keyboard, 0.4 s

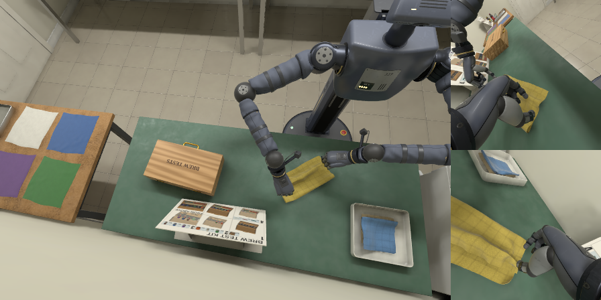R 173 1101 216, 3 100 6, 41 4 -91, 18, tips 15 24 125, 15 69 125, 6 43 75, -10 40 66, -21 39 59. L 390 1092 336, 0 100 0, 99 0 -15, 17, tips 15 -24 124, 15 -70 125, 7 -43 74, -10 -40 66, -21 -39 60. Base. Camera 1960, -9 93 35, 100 10 0

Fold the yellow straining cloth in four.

R> r8 s4 i1 e2 j1 L> d3 r6 s1 q11
